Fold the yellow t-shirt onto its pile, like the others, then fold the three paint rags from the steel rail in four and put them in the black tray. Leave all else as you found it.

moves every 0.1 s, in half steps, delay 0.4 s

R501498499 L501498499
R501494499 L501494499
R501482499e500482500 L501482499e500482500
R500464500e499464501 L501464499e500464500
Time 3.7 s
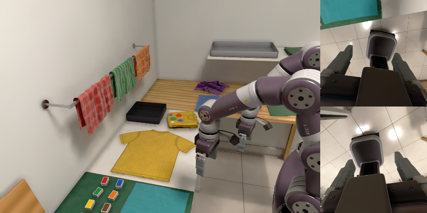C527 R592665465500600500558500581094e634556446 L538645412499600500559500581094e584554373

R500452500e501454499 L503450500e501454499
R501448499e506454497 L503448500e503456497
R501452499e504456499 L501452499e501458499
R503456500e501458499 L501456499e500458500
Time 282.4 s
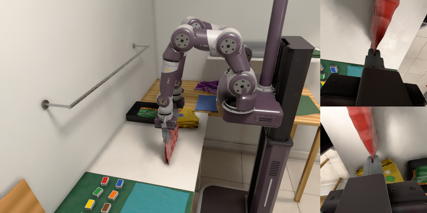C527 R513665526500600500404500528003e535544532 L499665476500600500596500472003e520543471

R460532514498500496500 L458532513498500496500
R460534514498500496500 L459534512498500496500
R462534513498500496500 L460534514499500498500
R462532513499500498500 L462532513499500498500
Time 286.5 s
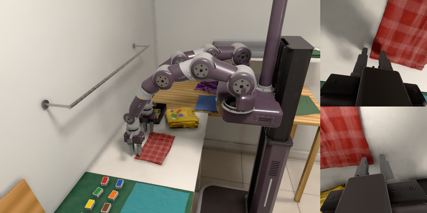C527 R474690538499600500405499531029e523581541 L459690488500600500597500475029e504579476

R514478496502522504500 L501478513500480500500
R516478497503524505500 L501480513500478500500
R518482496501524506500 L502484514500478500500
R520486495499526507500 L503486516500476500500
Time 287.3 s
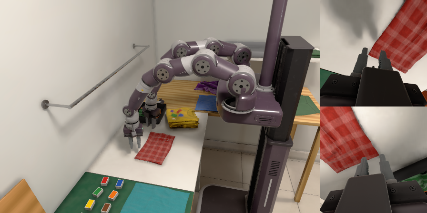C527 R479682536492600502420492559029e525567539 L459682492500600500600500503029e505573479

R540492486497532512500 L515492542500468500500
R543492484497532512500 L516492545500466500500
R545494484497532512500 L517494547500466500500
R546498485495532513500 L519494546500466500500
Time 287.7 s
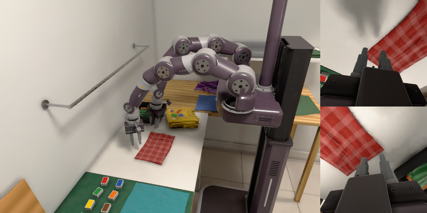C527 R485680535484599504435487575031e528561537 L460681498500600500596500526029e506573483

R545500488497534512500 L521496545500466500500
R541502492497534512500 L520496544500466500500
R534504493495530509500 L520498539500470500500
R528504494492526506500 L521500537500474500503
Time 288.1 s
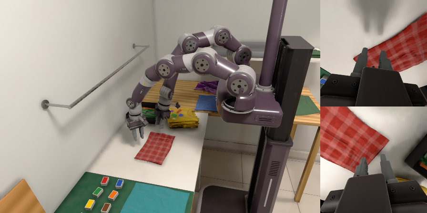C527 R493679531475597506456483588032e540561534 L463679508500600500587500550029e508572489

R523504494491524504500 L520502535501476502500
R522506494491524504500 L519504533501476502500
R521508493491522504500e515508500 L521506532500478500500
R519508493491522504500e509506500 L520506530500478500500
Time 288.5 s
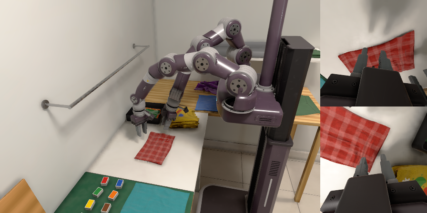C527 R500679529468594509479484596032e553564533 L468679517500600500573500569029e511573494

R515510495491520504500e512510501 L520508528500480500500e503506512
R514510496491520504500 L520510528500480500500
R511510495491520504500 L519510527500482500500
R509510496491518504500 L518510525500482500500
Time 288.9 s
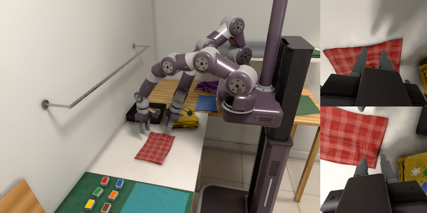C527 R504680527467594508496490599032e557566533 L472681524500600500560500580032e513574498

R509512496493516503500 L517510523500484500500
R507510497493516503503 L516510521500484500500
R505508497495514503500 L515510519503486501500
R505508497495512503500 L514508516503488501500
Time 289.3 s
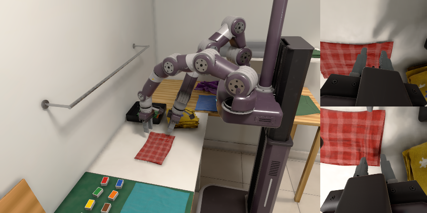C527 R506683526465593507512497599032e560569533 L476683530500600500547500588032e515576502

R504506498 L509504509500492500500
L503500503
hold
hold
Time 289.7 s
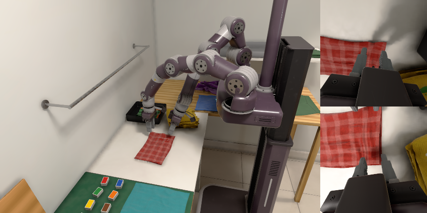C527 R507685526464593506523502597035e560571533 L479686535500600500537500593032e517578505

hold
hold
hold
R504504498501504502500 L501506502
R505512497503506503500 L500512504498500501500
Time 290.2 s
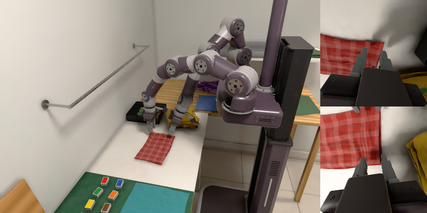C527 R507686526463593506524504597035e559571533 L479686536500600500534500594032e517579505

R507518497503506503500 L500518504496500502500
R509520496503506503500 L500520504496500502500
R510520498503508503500e493516485 L500518504e502516504
R507514497503506503500 L502516504498500501500
R504508498 L501508502e508524498
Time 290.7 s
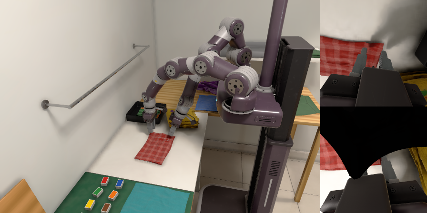C527 R508688525462592508527502596035e559573531 L479689536500600498534502594032e517582506

hold
L500498500
hold
R502498499
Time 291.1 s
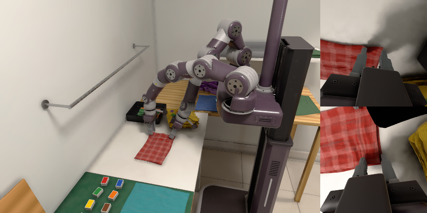C527 R509692525461591512531501595035e559576529 L479692537499600497534503594032e518587507

L502498499
hold
R501498497
hold
hold
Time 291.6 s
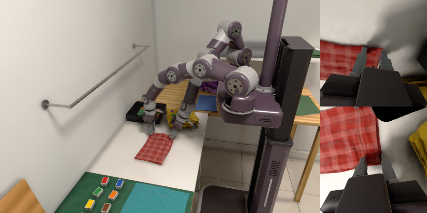C527 R509692525461591512531501595035e559576529 L479692537499600497534503594032e518588506

hold
R499506498498496501500 L504504498
R497512499498492501500 L503512497
R498514501 L501514497
R500510500e488508499 L502512499
hold
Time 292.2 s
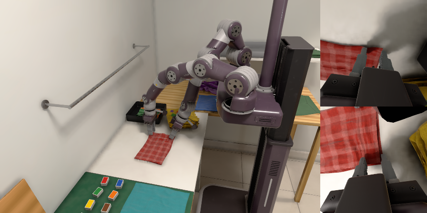C527 R509692525461591512531501595035e559577529 L479692537499600497534503594032e518588506

R502504499500498500497 L502502499
R502504499500498500509
hold
hold
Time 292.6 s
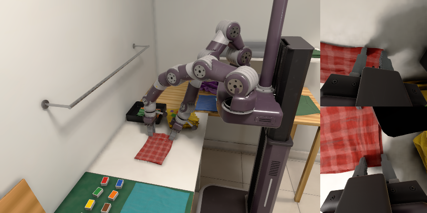C527 R508694525461591510528501596035e558578529 L479695537499600497534503594031e518590506

hold
R502504499498502501493 L501500497498500501494
R500504496496502502490 L500500496498500501490
R499504494497500499490
R500504491497498499490e491500495 L500500496500500500495
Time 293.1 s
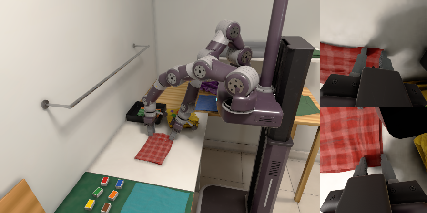C527 R508694524460591510527501596034e558578529 L479695537499600497534503594032e518591506

R500504491
R501504493498500501497 L500500496500500500495
R499504494 L500500496
R499504494498500501494 L500500496500500500494
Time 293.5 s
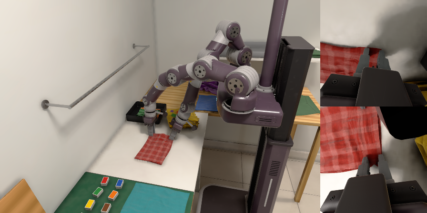C527 R508694523460591508527503596015e557578529 L479695537499600497535504594017e518590506

R500504491498500501494 L499500494500500500494
R500504491 L499500494500500500495
R501504493
hold
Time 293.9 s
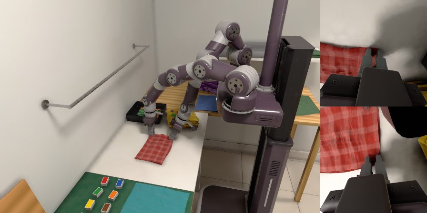C527 R508694522460591508527504596004e557578528 L478695536499600497535503594003e518590506

hold
hold
L502500499501500502514
L502498499501500502524
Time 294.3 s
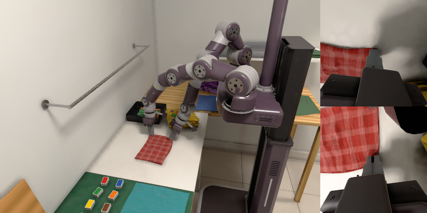C527 R507694521459591508527504596004e557579528 L478695535499600497535503594000e518590505

hold
L501498502500500500508
L502498504
L502500504502500499500
hold
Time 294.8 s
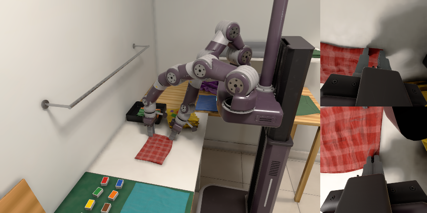C527 R507694521459591508527504596004e557579528 L478695535499600497535503594024e518589505

L502500499504500498500
L502502499504500498500
L501502497504500498500
hold
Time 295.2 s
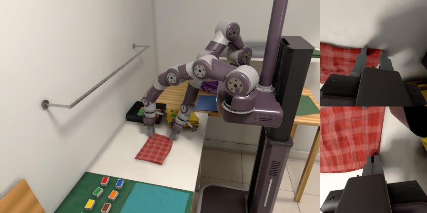C527 R507694521459591508527504596004e557579528 L478695536499600498535502594032e518590505

hold
hold
L502502499500500500494
L502502499500500500490
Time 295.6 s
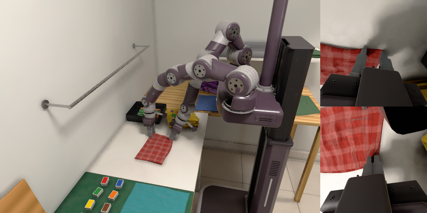C527 R507694521459591508527504596004e557579528 L478695536500600500535500594032e517590505

hold
L502502499498500501493
hold
L502502499500500500500
hold
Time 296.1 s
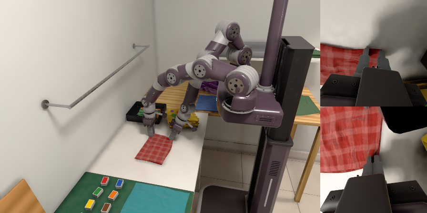C527 R507694521459591507527504596004e557579528 L478695536500600501535499594023e517590505

L501502497500500500496
hold
hold
L504502498
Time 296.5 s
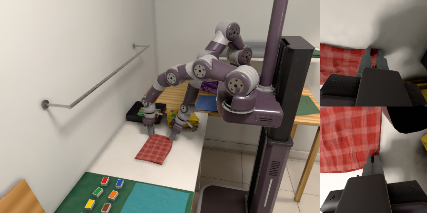C527 R507694521459591507527504596004e557579528 L478695536500600500535500594016e517590505

L504502498500500500494
L504502498500500500494
L501502497500500500495
hold
hold
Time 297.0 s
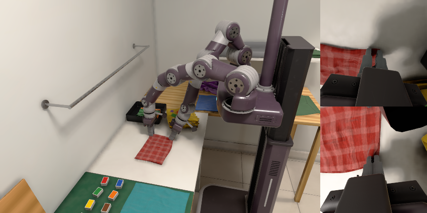C527 R507694521459591507527504596004e557579528 L478695536500600500535500594004e517590505

hold
hold
hold
hold
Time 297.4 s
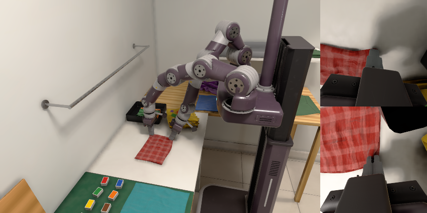C527 R507694521459591507527504596004e557579528 L478695536500600501535499594000e517590505

hold
L502492499
L504482498498500501530
L502478499498502501500
L502480499498504501526
L500488500498504501500
L500496500498504501500
hold
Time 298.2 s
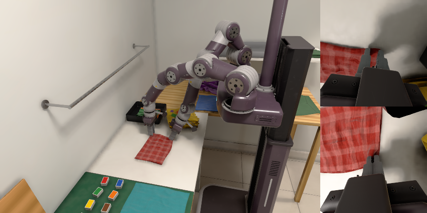C527 R507694521459591507527504596004e557579528 L479693536500600500535500594030e517587505

L502498499500502500500
hold
hold
L505508497500504500500
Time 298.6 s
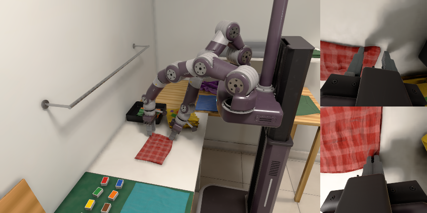C527 R507694521459591507527504596004e557579528 L478691536499600499538501593044e517586505

L509518496498506501500
L507520497498506501500
L504516498500502500494
L501508497
L500502496501500502493
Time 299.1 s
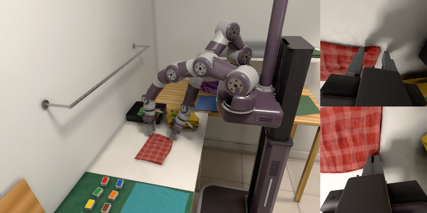C527 R507694521459591507527504596004e557579528 L479693536500600499540501592044e518587505

L499500494
L499500494500500500494
L499498494
L499500494500500500495
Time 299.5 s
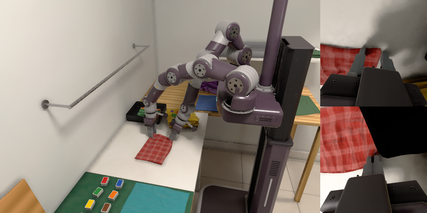C527 R507694521459591507527504596004e557579528 L480695535499600498541502591033e518589505

L499500494
L499498494500500500495
L499500494
L499500494500500500494
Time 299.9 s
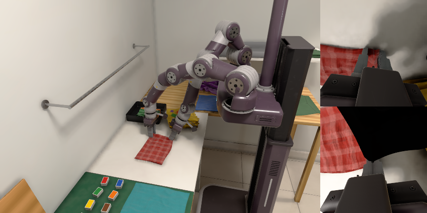C527 R507694521459591507527504596004e557579528 L479695534499600498541502591022e517588505

L497500493
L497500493500500500494
L498500492500500500494
L498500492
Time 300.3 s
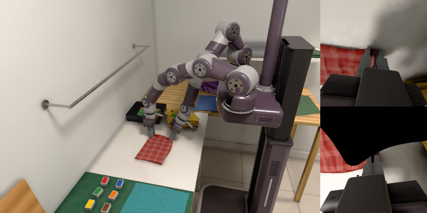C527 R507694521459591507527504596004e557579528 L479695533499600498541502591012e517588504

hold
hold
L499500498
hold
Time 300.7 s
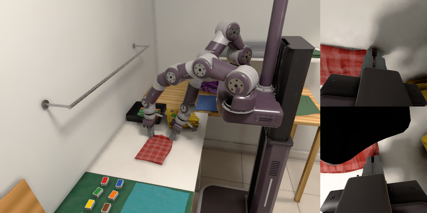C527 R507694521459591507527504596004e557579528 L478695532499600498541502591009e516588503

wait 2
R500494496 L498490496
R500484491 L498482492
R496476486500502500500 L497474488
R497470484500502500495 L498468486
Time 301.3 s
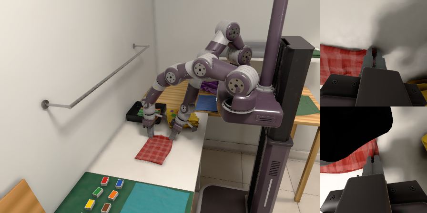C527 R507694521459591507527504596004e557579528 L478695531499600498541502591009e516588503

R496468482 L496466482498498501500
R494466478501500497500 L494466478
R493466475 L493466475
R491466471502502499500 L493466470
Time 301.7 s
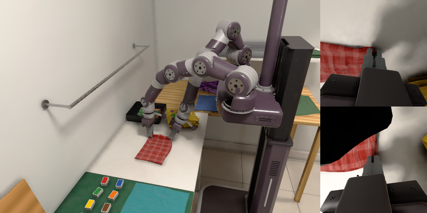C527 R507690519460591508528504596003e557574526 L477691529499600498541502591009e516582502

R490466463 L490464465500498500500
R487464458502502499500 L488464459502498499500
R485466452504502498500 L485466454
R486472449504502498500 L486470449502498499500
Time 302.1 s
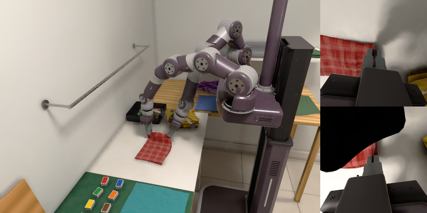C527 R505683513460591509528503596002e554567522 L475684524499600498540503591009e515574499

R484482450504502498500 L486482449504498498500
R484494450 L486494451505498497500
R486510449502502499500 L485508452505498496500
R484520450504502498500 L485520452505498497500
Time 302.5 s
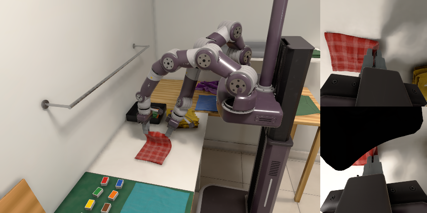C527 R502676503461592511530501595002e551561514 L472677514499600499539501592009e513567492

R485526454 L486526456505498497500
R487528458502500499500 L489528461505498497500
R490526463502502499500e487538471 L493528466505498497500
R490524469502502499500e487532471 L492524468506500499500
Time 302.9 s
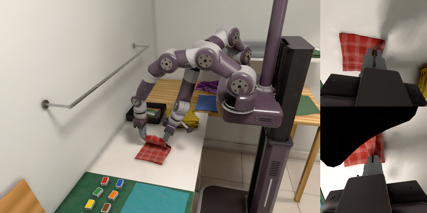C527 R498678492463592515531498595002e548565505 L468678503501600504538496592009e509567484

R492524473502500499500e493536479 L492524473506500499500e491514484
R494522478504500498500 L494522478
R499512487 L499512487502500499500
hold
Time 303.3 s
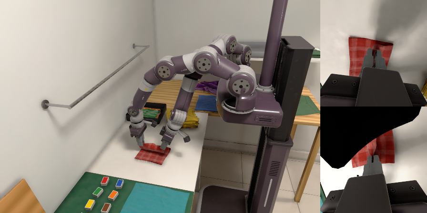C527 R495684484465592517532495594002e545573499 L466684495503600508537491592009e506573478

R503498501
hold
hold
hold
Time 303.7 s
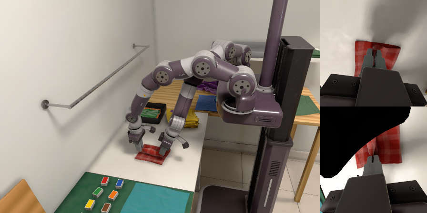C527 R494687481466592519532493594002e545578497 L465688492504599510537489592009e504575475

R501498502
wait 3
R498506496503502501500 L499506498502498499500
R497514493504502500500 L497514493505498497500
R496518491504502500500 L495516489505500497500
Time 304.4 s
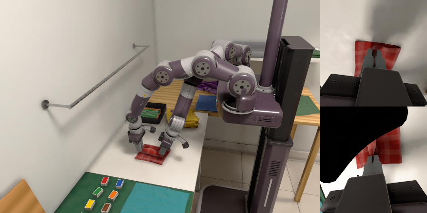C527 R494687481465592518532493594002e545578497 L465688492504599510537489592009e504575476

R497516488504502498512 L496514491506500499506
R498510492 L497510495
R500502496500502500522 L498504496500500500512
R499500494 L499500494498500501500
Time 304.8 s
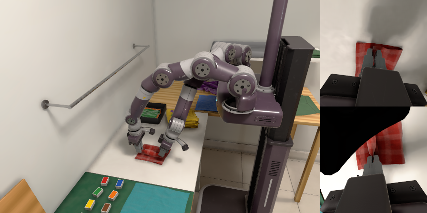C527 R493690479466592521534491594002e545583496 L464690490505599513536486592009e503579473

R498500490498500501500 L499500489496500502500
R499500487496500502500 L498500486495500503500e504506498
R498498486495500503500 L498498486493500503500e504504498
R497496484495500503500 L498496486493500503500e502500499
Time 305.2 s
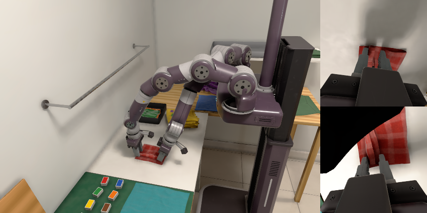C527 R492692478467592523535490593026e545586495 L463692489505599514536485592026e502581472

R497494484495500503500 L498494486493500503500e500496500
R498488486495500503500 L498488486491500504500e502492499
R499480487495498503500 L498480486491500504500
R501484493 L499484494
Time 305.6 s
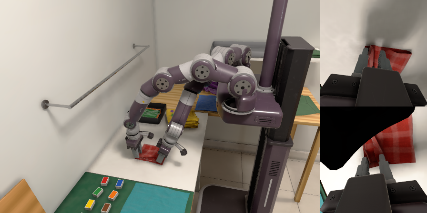C527 R491692474466592520535493593026e546587495 L462692486504599510536489593026e503581471

R502494499498500501500
hold
hold
hold
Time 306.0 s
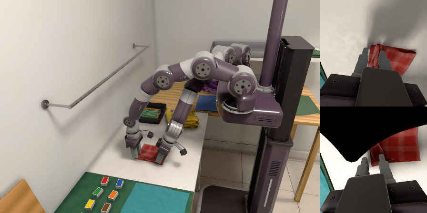C527 R491689471465592517534496594026e546585494 L461690483501600505536495593026e503578472

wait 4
R500502496 L500502496498500501500
R497506488 L499504489
R498508486498500501500 L499506483496500502500
R497506484496500502500 L498506481494500501500
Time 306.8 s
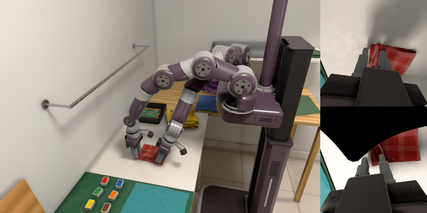C527 R490689472465592516535497594026e546585494 L461690483501600505536495593026e503578472

R497502484496500502500 L497502484494500501500
R497498484496500502500 L497496484496500502500
R498486486496500502500 L498486486
R499476487 L499476487498500501500
